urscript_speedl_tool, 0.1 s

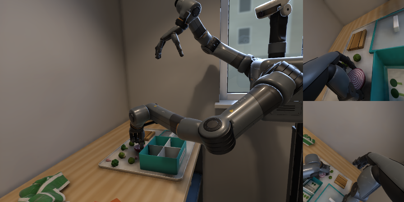R 89 -50 903, 0 100 0, -94 0 35, 96, tips 17 -13 122, 29 106 123, 6 107 125, -18 107 121. L -83 395 866, 0 100 0, 30 0 -95, 37, tips 17 -8 124, 27 -80 125, 6 -44 75, -13 -40 67. Base. Camera 427, -1 19 98, 100 6 0

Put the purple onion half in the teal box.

speedl(in_tool([0.000, 0.000, 0.000, 0.00, 0.00, 0.00]), a=5) # right
rq_move(0) # right
set_thumb([0.000, 0.000, 0.000]) # right
set_index([0.000, 0.000, 0.000]) # right
set_middle([0.000, 0.000, 0.000]) # right
set_ring([0.000, 0.000, 0.000]) # right
speedl(in_tool([0.000, 0.000, 0.000, 0.00, 0.00, 0.00]), a=5) # left
rq_move(199) # left
set_thumb([0.000, -0.042, 0.000]) # left
set_index([0.000, 0.037, 0.000]) # left
set_middle([0.000, 0.000, -0.010]) # left
set_ring([0.000, 0.000, -0.010]) # left
set_base([0.000, 0.000, 0.00])
